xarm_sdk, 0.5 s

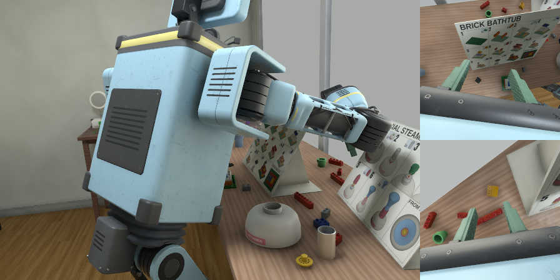R 602 -258 135, 23 -24 -94, -82 -57 -5, 47. L 522 206 403, 26 -44 -86, -86 -52 0, 71. Base. Camera -514 -727 478, 65 72 -24, 73 -68 -7
right.set_servo_cartesian([601.7, -257.9, 135.0, -176.7, -18.9, -56.2])
right.set_gripper_position(366)
left.set_servo_cartesian([521.7, 206.4, 402.7, 180.0, -30.6, -58.9])
left.set_gripper_position(552)
base.move(0.0, 0.0, 0.0)

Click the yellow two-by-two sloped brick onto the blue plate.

right.set_servo_cartesian([624.8, -288.7, 57.7, -179.3, -22.1, -72.6])
left.set_servo_cartesian([521.6, 206.3, 403.3, 180.0, -30.6, -59.0])
base.move(0.0, 0.1, 0.0)
